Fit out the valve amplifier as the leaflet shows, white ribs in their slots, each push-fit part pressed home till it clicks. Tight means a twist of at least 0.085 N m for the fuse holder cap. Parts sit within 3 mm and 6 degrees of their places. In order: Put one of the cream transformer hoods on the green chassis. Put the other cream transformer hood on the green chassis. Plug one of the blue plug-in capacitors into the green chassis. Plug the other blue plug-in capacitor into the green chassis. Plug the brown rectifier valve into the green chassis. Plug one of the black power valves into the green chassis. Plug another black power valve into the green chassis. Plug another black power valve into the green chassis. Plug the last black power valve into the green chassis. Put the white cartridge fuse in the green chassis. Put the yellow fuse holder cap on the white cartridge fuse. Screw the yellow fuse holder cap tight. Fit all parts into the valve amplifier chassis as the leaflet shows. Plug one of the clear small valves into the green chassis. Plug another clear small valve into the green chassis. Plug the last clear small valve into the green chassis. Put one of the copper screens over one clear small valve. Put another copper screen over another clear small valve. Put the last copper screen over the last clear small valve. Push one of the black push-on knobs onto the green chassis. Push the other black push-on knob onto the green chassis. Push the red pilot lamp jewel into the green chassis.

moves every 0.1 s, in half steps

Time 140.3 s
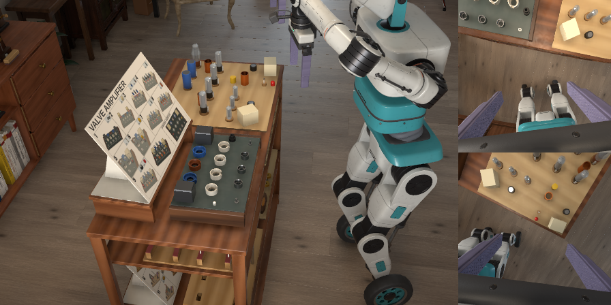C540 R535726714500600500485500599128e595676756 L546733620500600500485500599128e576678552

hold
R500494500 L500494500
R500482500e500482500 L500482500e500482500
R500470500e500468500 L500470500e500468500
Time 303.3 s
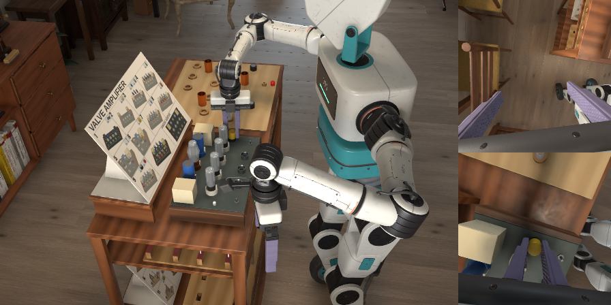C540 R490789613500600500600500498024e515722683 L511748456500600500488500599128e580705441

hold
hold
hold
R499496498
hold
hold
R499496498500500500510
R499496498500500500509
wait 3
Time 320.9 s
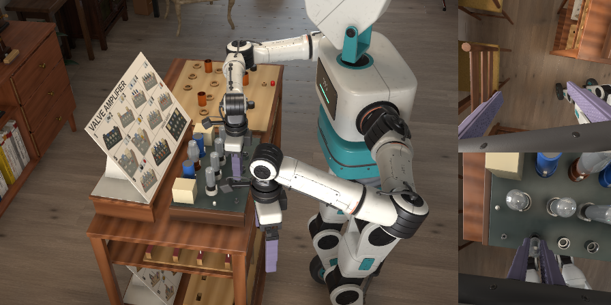C540 R494781555500600500519500598019e499719630 L511748456500600500488500599128e580705441

R500508500
R502516499
R502520499
R501520502
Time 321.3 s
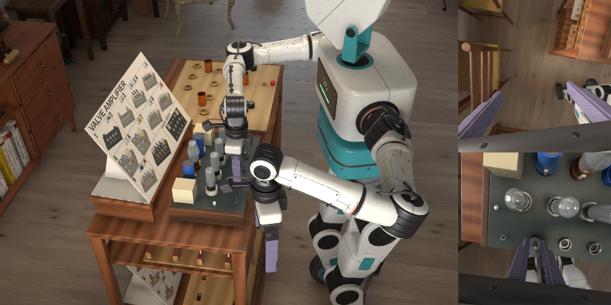C540 R494784555500600500519500598019e499720630 L511748456500600500488500599128e580705441

R501520502
R500518500
R500518500
R500524500
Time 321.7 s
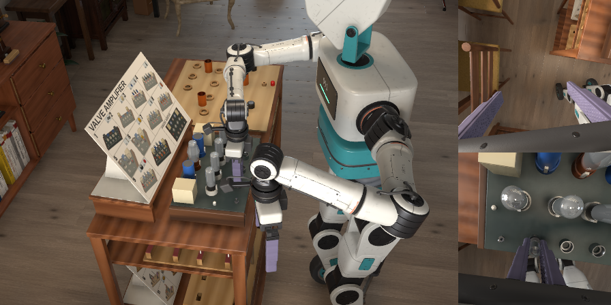C540 R495787555500600500519500598019e499722630 L511748457500600500488500599128e580705441

R500522500
hold
hold
R500508500
R500500500
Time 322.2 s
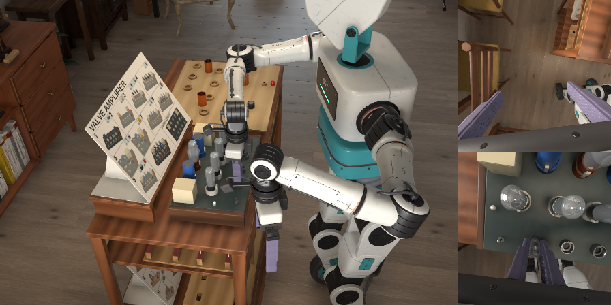C540 R495788555500600500519500598019e499723630 L511748456500600500488500599128e580705441

R500498500
hold
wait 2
R500500500500500500511
hold
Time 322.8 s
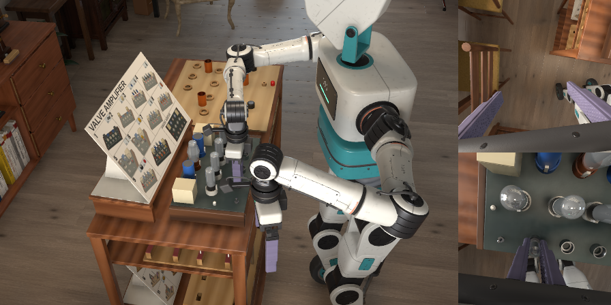C540 R495788555500600500519500598019e499723630 L511748456500600500488500599128e580705441

hold
hold
hold
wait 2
R500480500
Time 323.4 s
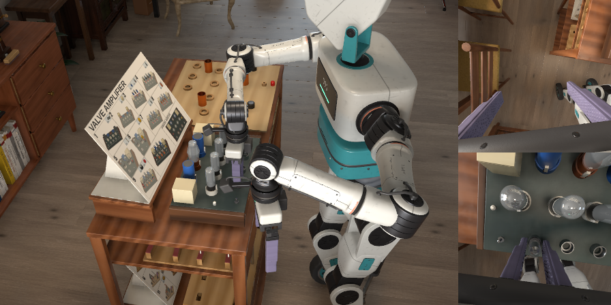C540 R495788555500600500519500598030e499723630 L511748456500600500488500599128e580705441

R500454500e498470501
R500430503
R501418509
R506424530
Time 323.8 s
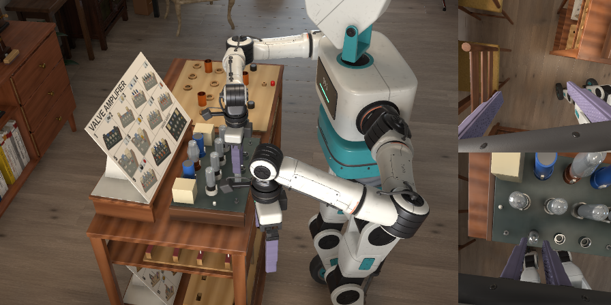C540 R495772557500600500519500598030e499715630 L511748456500600500488500599128e580705441

R509438552
R513462579
R517482598
R518502607e513504603
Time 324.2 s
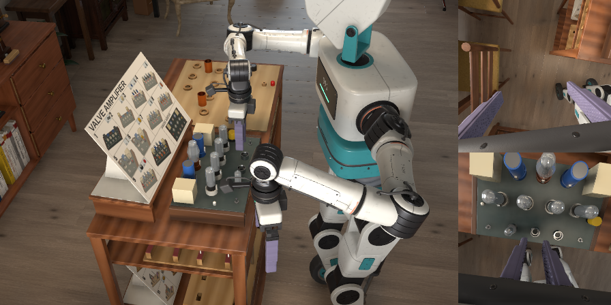C540 R498765575499600499519501598030e499712646 L511748456500600500488500599128e580705441

R518514607502500499503e522506604
R517520605
R516522606
R510522608
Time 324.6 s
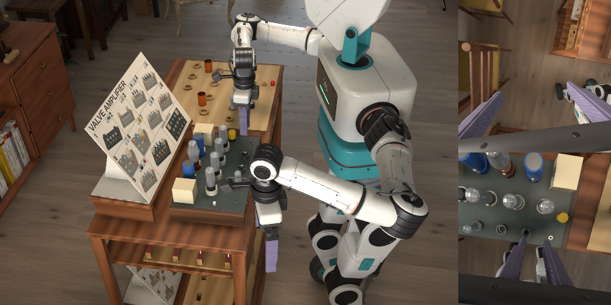C540 R501769598499600499519501598033e506715669 L511748456500600500488500599128e580705441

R505522609
R501522607
R497520607
R492520608
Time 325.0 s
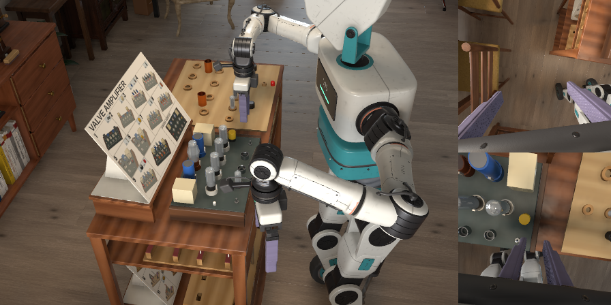C540 R501773621500600499519501598033e520718690 L511748456500600500488500599128e580705441

R488520606e584496575
R484520606
R480520604
R478520605
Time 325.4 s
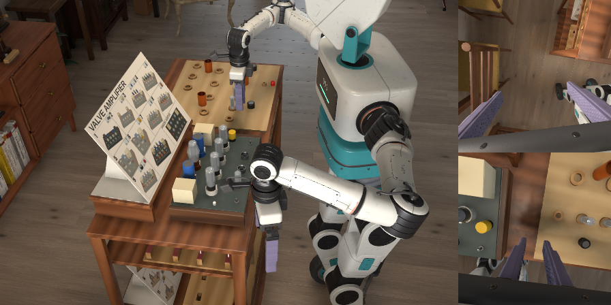C540 R498778644500600499519501598033e539718704 L511748456500600500488500599128e580705441

R476518605
R477518604
R478518601
R480518590
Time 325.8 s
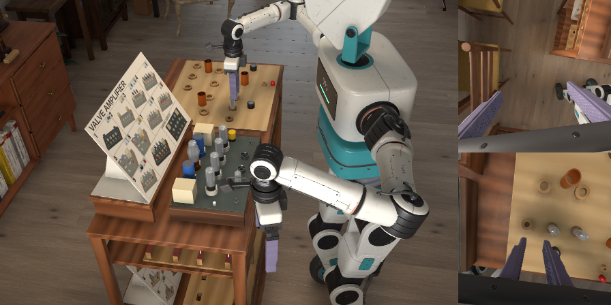C540 R493782666500600499519501598033e552717710 L511748456500600500488500599128e580705441

R483516573
R488516550
R494518526
R496512512
